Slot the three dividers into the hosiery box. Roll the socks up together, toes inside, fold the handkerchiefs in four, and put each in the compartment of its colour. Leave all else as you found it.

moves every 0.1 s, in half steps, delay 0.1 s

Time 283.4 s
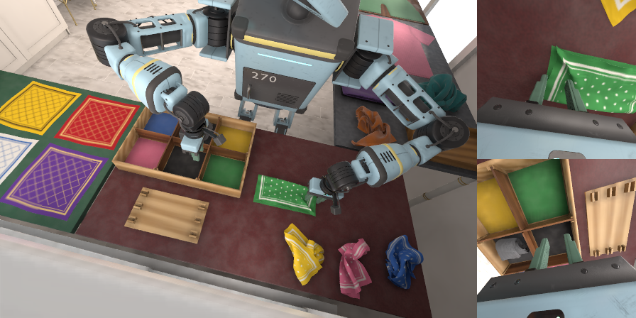C559 R479659348500600500478500402030e419595396 L588694323495600502403495522035e660616346

L500510496
L500506500
L500504500
L500504500
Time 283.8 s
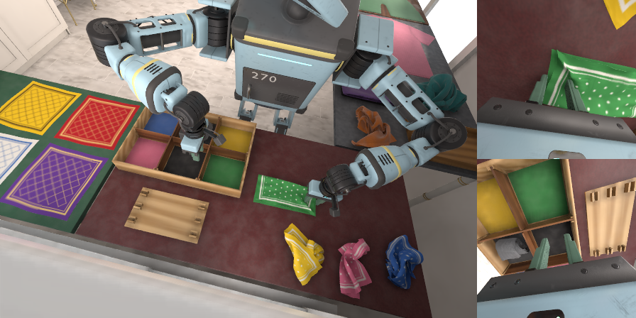C559 R479659348500600500478500402030e419595395 L588697322495600502403495522035e660617346

L500506500
L500508500
L500506500
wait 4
L500504500
L500504500499500497500
L500506500
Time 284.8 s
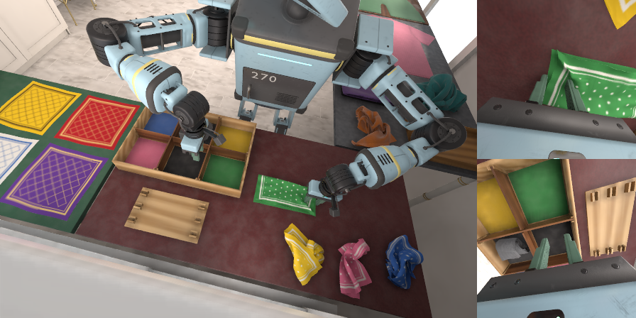C559 R479659348500600500478500402030e419595395 L588697322496600501403495522035e659617346

hold
L500504500
hold
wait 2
L500504500500500500497
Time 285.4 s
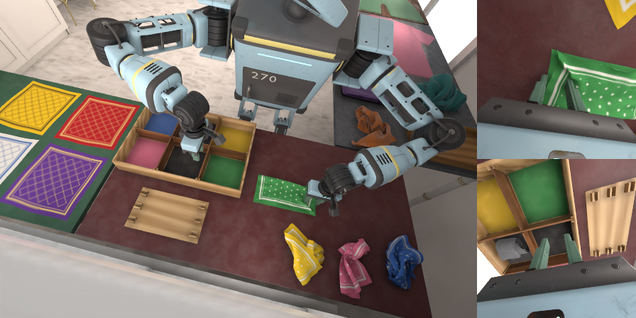C559 R479659348500600500478500402030e419595395 L588697322497600501402497522035e659617346

L497504501
L495504502502500501497
L493506502
L495504502499500502497
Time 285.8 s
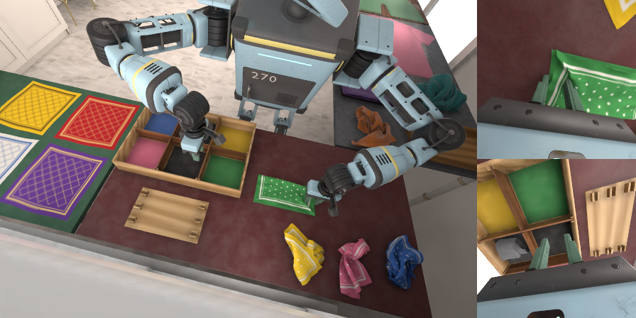C559 R479659348500600500478500402030e419595395 L588697322497600501402497522029e659617345

L495504502
L495506502501500503497
L495506502
L495504502501500503497
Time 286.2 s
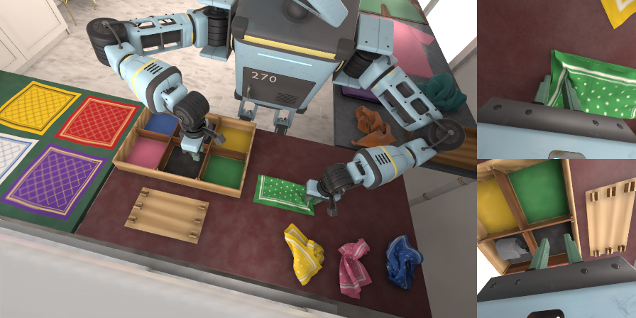C559 R479659348500600500478500402030e419595395 L587697322496600501402496522024e658618345

L492504503
L492504503501500503497
hold
L495506502501500503497
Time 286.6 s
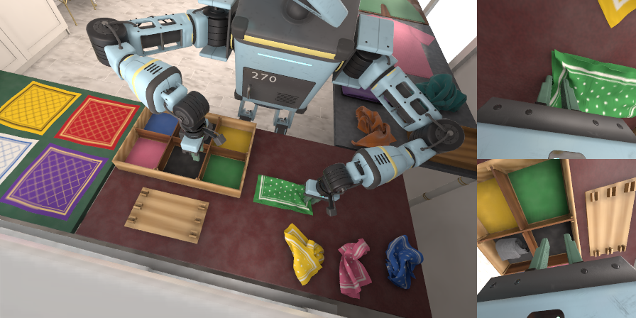C559 R479659348500600500478500402030e419595395 L586697323495600501403495522018e658618345

L493506502
L492504503501500503497
hold
L497506503501500503497
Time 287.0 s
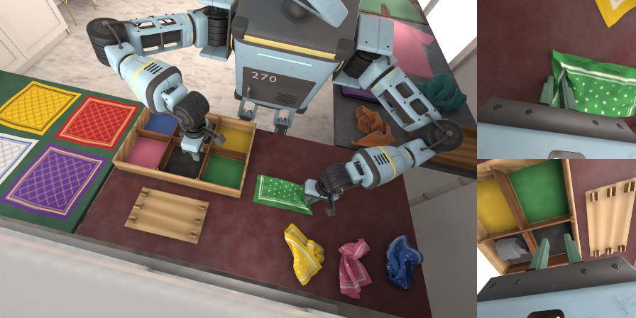C559 R479659348500600500478500402030e419595395 L585697323494600501403494522013e658618345

L497506503
L497506501501500503497
hold
L499504502
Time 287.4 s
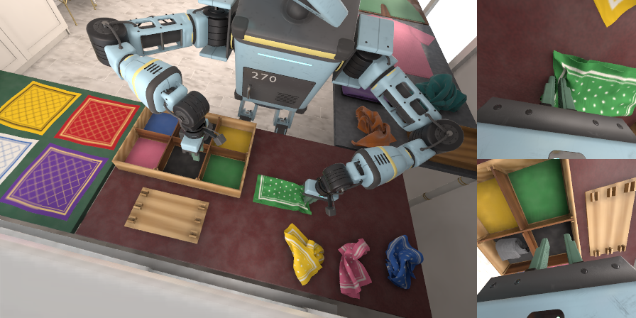C559 R479659348500600500478500402030e419595395 L584697323493600502403493522008e658618345

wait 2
L499496502501500498500
L497492501
L495484502500500496500
L494476504498500495500
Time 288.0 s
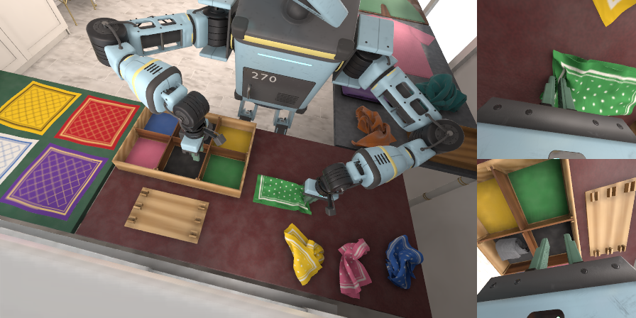C559 R479659348500600500478500402030e419595395 L584696323494600502403494522008e657618345

L492474503
L491474501501500498500
L489474502
L486476503
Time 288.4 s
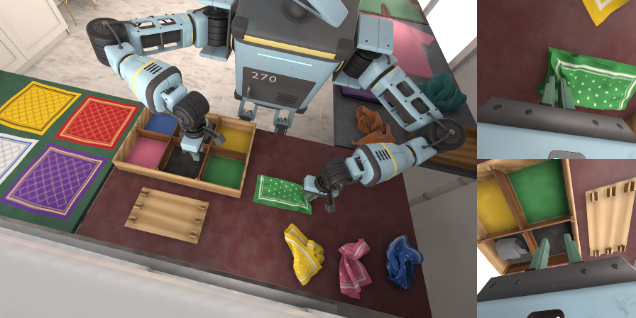C559 R479659348500600500478500402030e419595395 L583691324497600501402496522008e656616344

L486476503
L486476503
L489480502
L493486502
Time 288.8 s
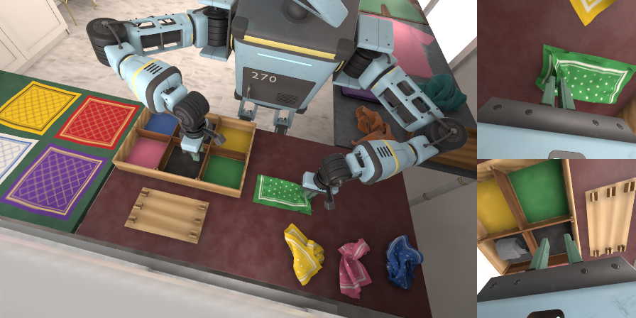C559 R479659348500600500478500402030e419595395 L580685324497600501403497522008e655614342

hold
L498498499
hold
hold
L504506500
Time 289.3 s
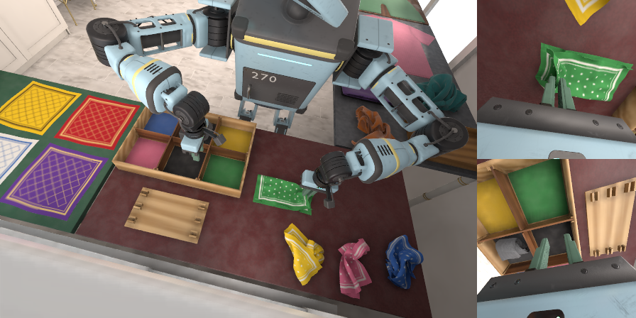C559 R479659348500600500478500402030e419595395 L579683325497600501403497522008e654613342

L507514498498500499500
L511522498
L514526497
L517526496499500497500
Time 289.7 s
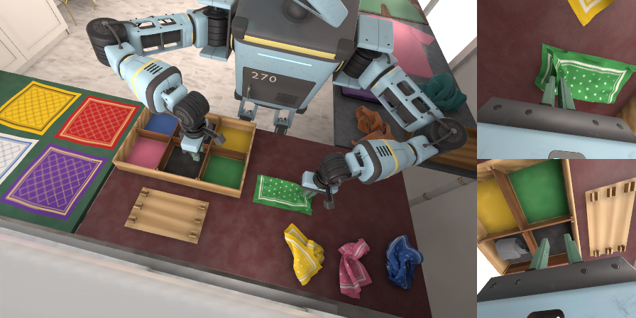C559 R479659348500600500478500402030e419595395 L580686324497600501403497522008e655614342

L517528496
L514528497
L511528498
L509524499
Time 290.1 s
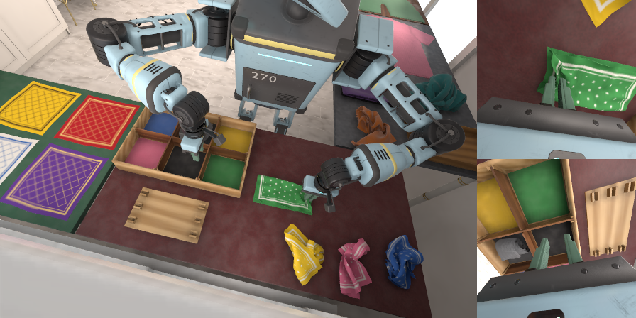C559 R479659348500600500478500402030e419595395 L583692323498600500402498522008e656617344

L505518498
hold
L500502500
hold
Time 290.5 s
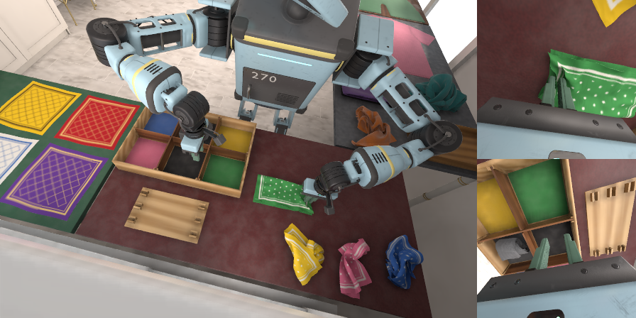C559 R479659348500600500478500402030e419595395 L585696323498600500402498522008e656619344

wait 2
L500502500
hold
L500504500
hold
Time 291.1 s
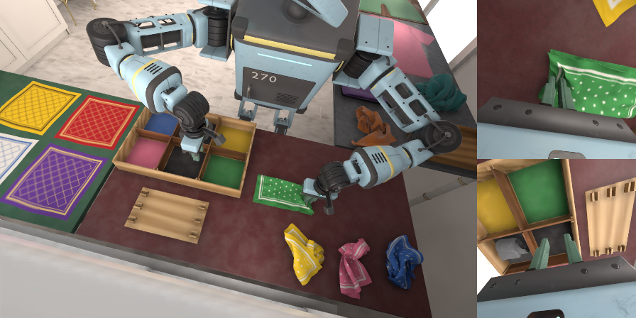C559 R479659348500600500478500402030e419595395 L585696323498600500402498522008e656619344

L500504500
L502502501
L504502500
L507502498
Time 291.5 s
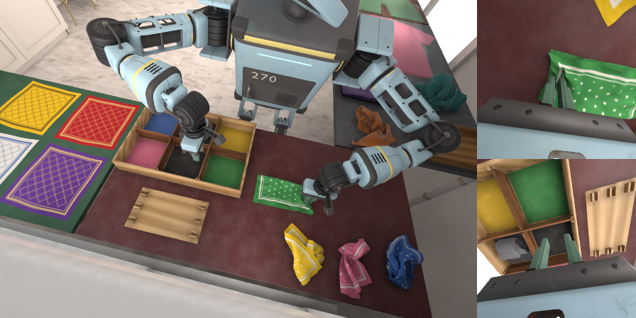C559 R479659348500600500478500402030e419595395 L585697323498600500402498522008e656619344

L507504498
L507504498
L507504498
L509502499
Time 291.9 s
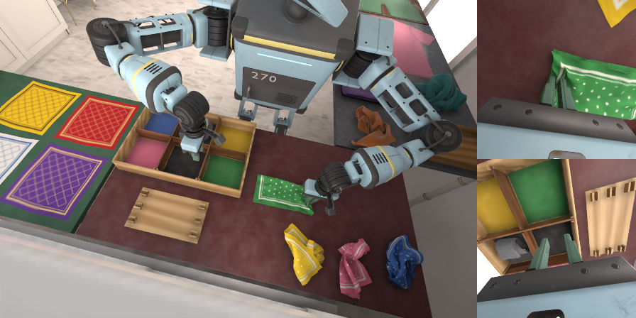C559 R479659348500600500478500402030e419595395 L586697323498600500402498522008e657619345

L509502499
L509504499501500498509
L510502497
L510502497
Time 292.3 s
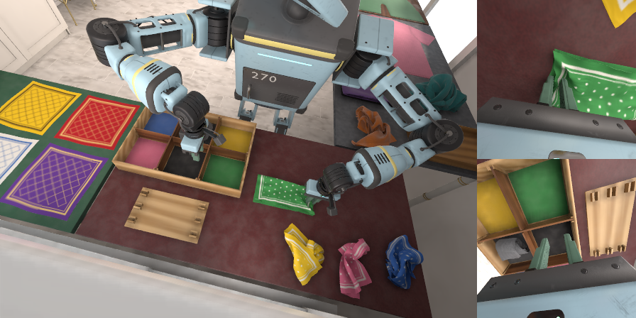C559 R479659348500600500478500402030e419595395 L588697322498600500402498522017e658619345

L505500498
R500500500 L503498499
hold
L500500500
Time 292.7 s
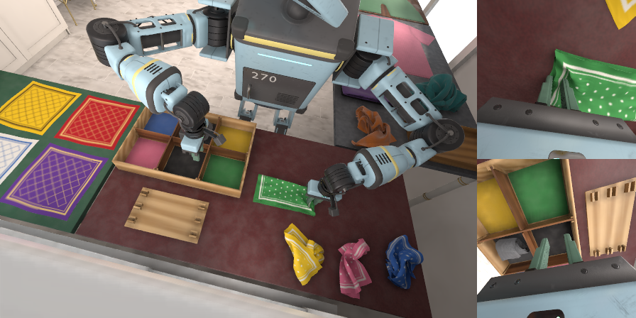C559 R479659348500600500478500402030e419595395 L589697322499600500402499522017e659618346

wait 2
L497494501500500500505
L496490500500500500525
L491490501498500499500
L489496502499500497500
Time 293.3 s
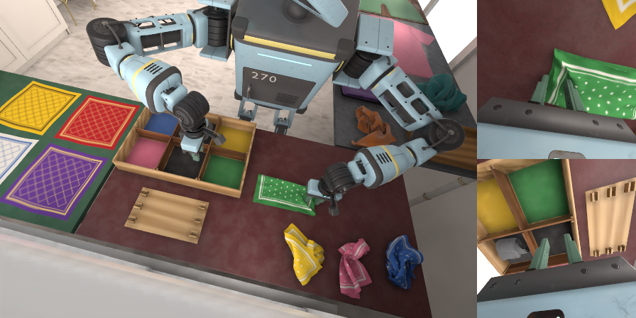C559 R479659348500600500478500402030e419595396 L588695322499600500402499522038e659618346

L491498501
hold
hold
hold
hold
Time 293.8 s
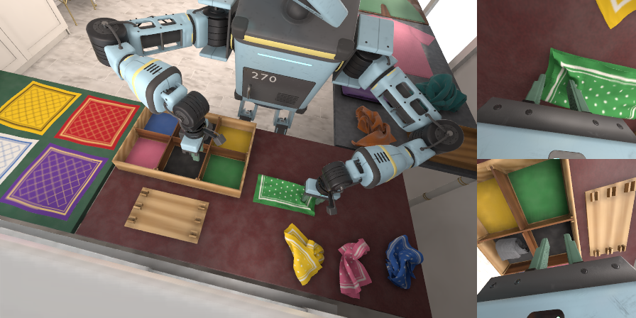C559 R479659348500600500478500402030e419595396 L587695322500600500402500522042e657618345

L499502502
L499506502
L500508500
L500508500
L500508500
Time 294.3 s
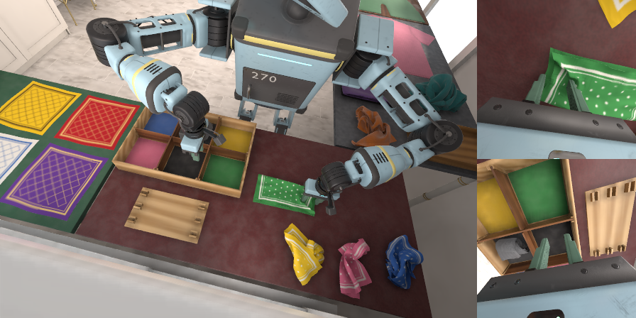C559 R479659348500600500478500402030e419595396 L587696322500600500402500522042e657619345

L500508500
L500508500
L500510500
hold
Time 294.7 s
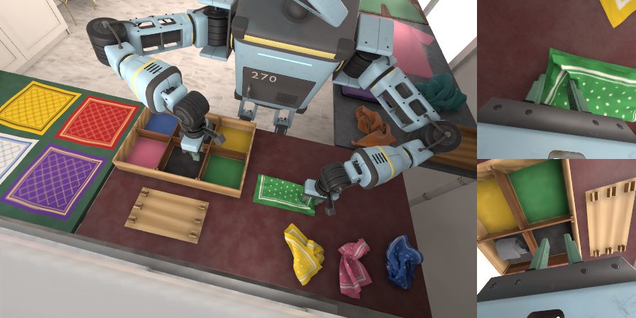C559 R479659348500600500478500402030e419595396 L587697323500600500402500522042e657619345

hold
L502508501
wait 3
L500506500500500500495
L497508501
L497508501500500500496
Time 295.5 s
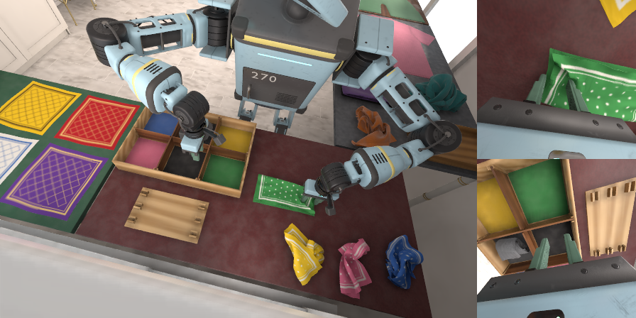C559 R479659348500600500478500402030e419595396 L586697323499600500402499522037e657619345

L496508500
L496506500500500500496
L495508502
L495508502500498500497
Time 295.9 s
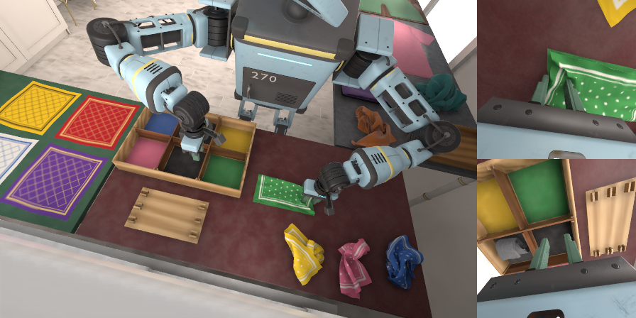C559 R479659348500600500478500402030e419595396 L586697323499600500402499522030e656619344

hold
L496506500500500500496
L495508502
L495508502500500500496
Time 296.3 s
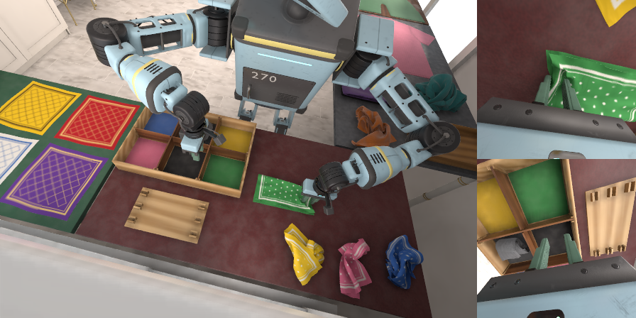C559 R479659348500600500478500402030e419595396 L585697323499600500402499522023e656620344

L495508502
L495508502502500501496
hold
L495508502500500500497
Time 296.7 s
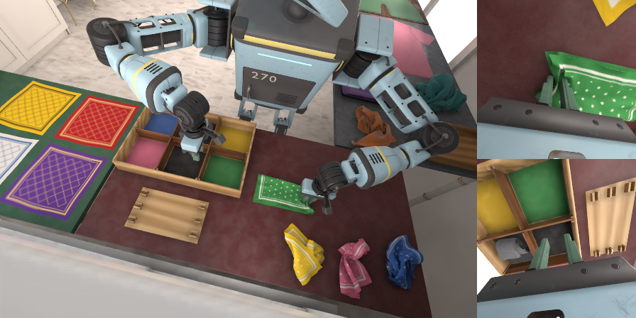C559 R479659348500600500478500402030e419595396 L584697323499600500402499522014e655620344

hold
L495508502499500502497
L495508502501500503500
L495508502502500501497
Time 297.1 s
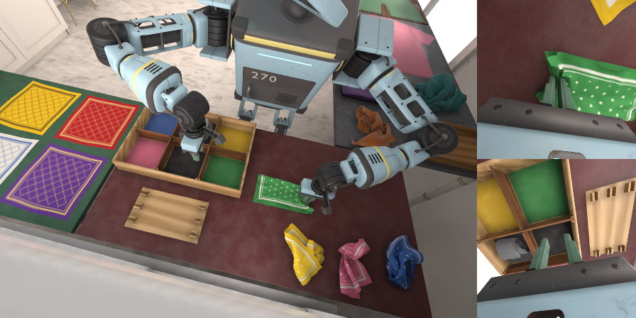C559 R479659348500600500478500402030e419595396 L583697323499600499402499522007e655620343

L495508502
L495508502499500502497
hold
hold
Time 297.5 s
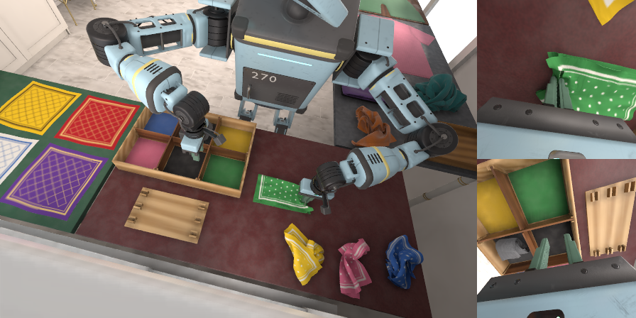C559 R479659348500600500478500402030e419595396 L582697323498600499402498522002e654620343

L499508502502500501504
hold
hold
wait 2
L497498501500500500500
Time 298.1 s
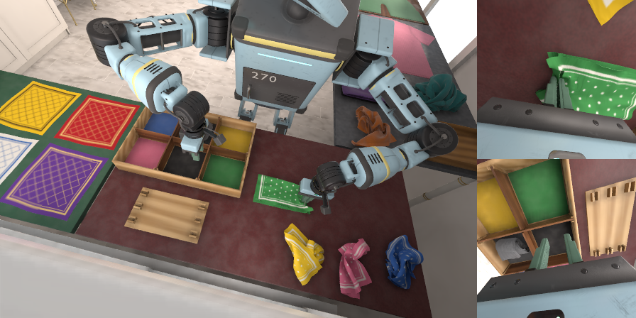C559 R479659348500600500478500402030e419595396 L582697323498600500402498522002e654620343

L497494503501500498500
L495484502
L492476503501500498500
L490472503
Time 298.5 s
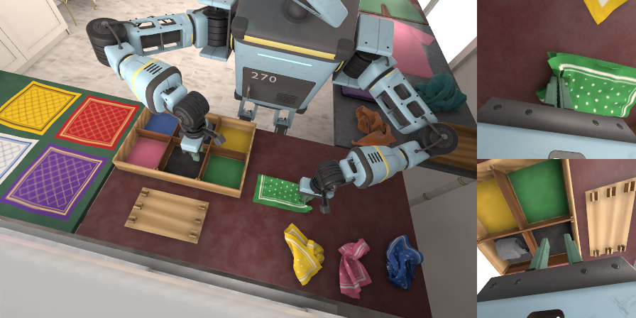C559 R479659348500600500478500402030e419595396 L581694324499600500402499522002e654620343

L490474503501500498500
L488474504
L486476503
L489480502
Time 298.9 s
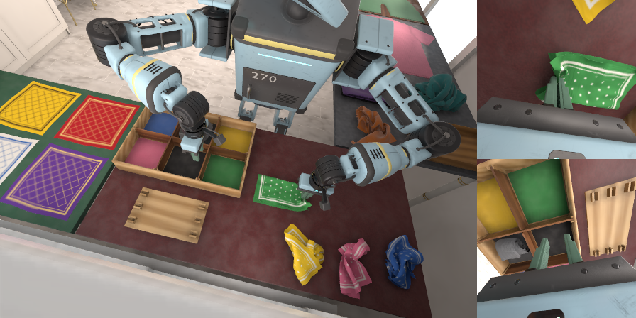C559 R479659348500600500478500402030e419595396 L579688325500600500402500522002e652617342

L493486502
hold
hold
L500500500
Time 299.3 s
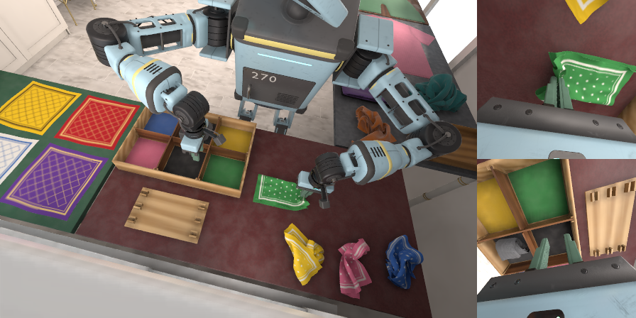C559 R479659348500600500478500402030e419595396 L577686325500600501402500522002e651616341

hold
L500498500
L495490502
L490478503
L483464504
L478454507
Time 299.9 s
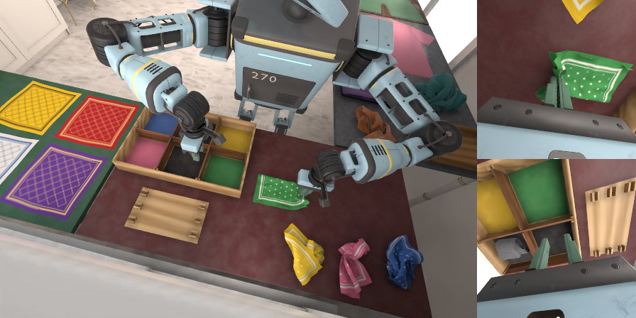C559 R479659348500600500478500402030e419595396 L576682325500600500402500522002e651615340

L476450508500498500500
L476448506
L480450507e483472489
L480450507
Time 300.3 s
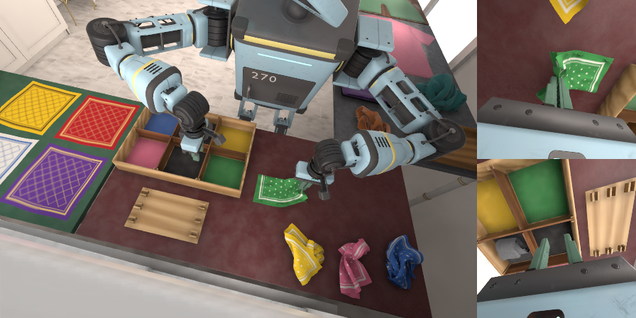C559 R479659348500600500478500402030e419595396 L571671327500600500402500521002e648611338

L483448506
L485446505
L487444506
L491446507
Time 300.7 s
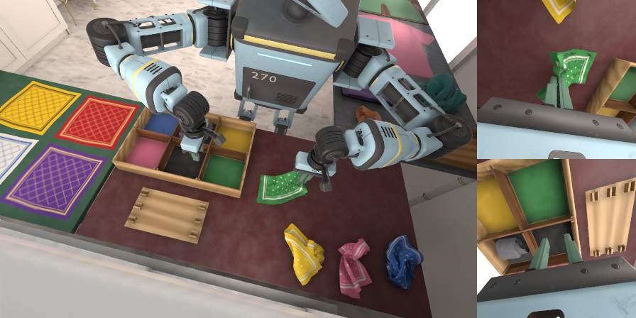C559 R479659348500600500478500402030e419595396 L568660328500600500402500521002e645605336

L496446505
L503444503
L508444501e505466504
L513448501
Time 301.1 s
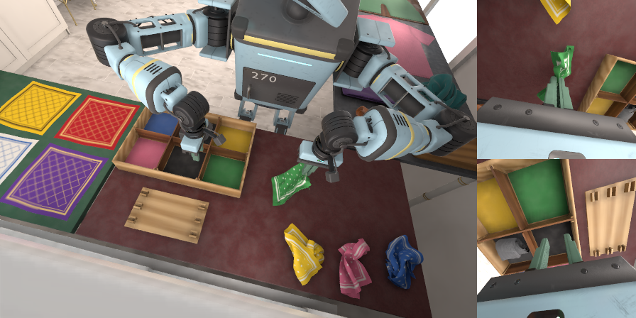C559 R479659348500600500478500402030e419595396 L567648329500600500402500521002e644600336

L513458501
L510472502500500500500
L504484500
hold
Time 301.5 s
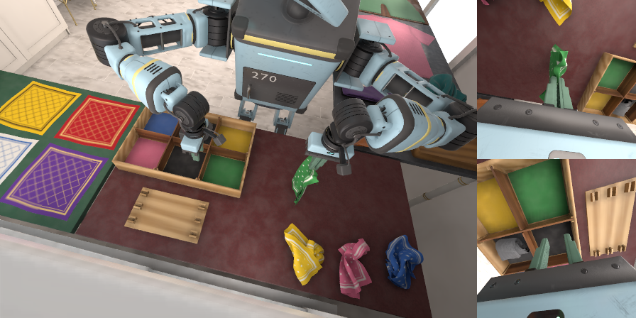C559 R479659348500600500478500402030e419595396 L570639330500600500402500521002e646595337

hold
hold
hold
hold
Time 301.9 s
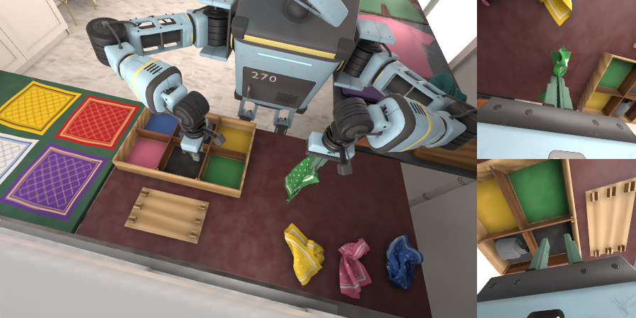C559 R479659348500600500478500402030e419595396 L570639329500600500402500521002e646595337

hold
hold
hold
hold
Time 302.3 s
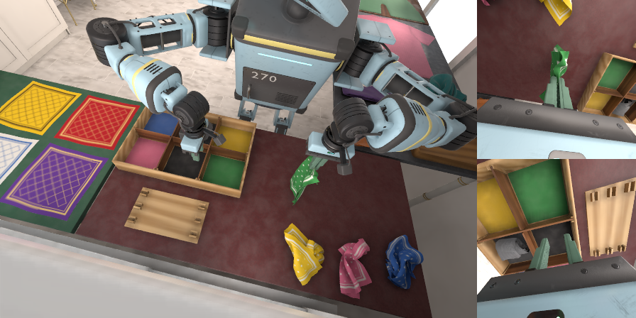C559 R479659348500600500478500402030e419595396 L570639329500600500402500521002e646595337

hold
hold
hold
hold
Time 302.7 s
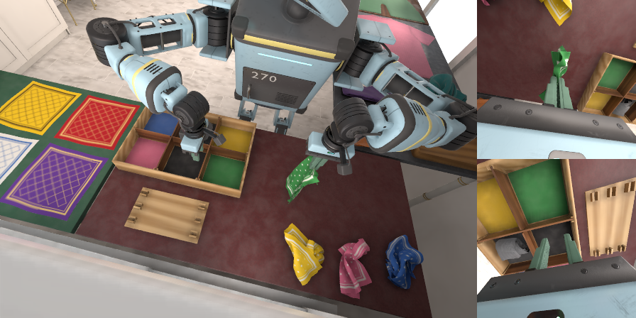C559 R479659348500600500478500402030e419595396 L570639329500600500402500521002e646595337

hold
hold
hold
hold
